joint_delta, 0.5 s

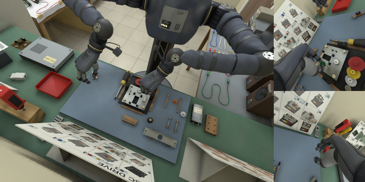R joints 110 59 -109 120 61 -84 93, 520 -284 164, 0 0 -100, 87 -50 -1, 20, tips 15 30 124, 24 64 125, 6 65 125, -10 40 66, -21 39 60. L joints 94 26 -101 116 56 -57 60, 464 -36 102, 2 0 -100, -73 68 -1, 1, tips 15 -33 124, 16 -55 126, 6 -44 64, -10 -42 58, -22 -41 52. Torso joints 655. Camera 869 -32 708, -54 -6 -84, -26 96 10

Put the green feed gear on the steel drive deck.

R506499504499508495496501t500500500i500500500m500500501r500500499l500500499 L472384487411501552453499t502492498i501508498m500500501r500500500l501501501 T494
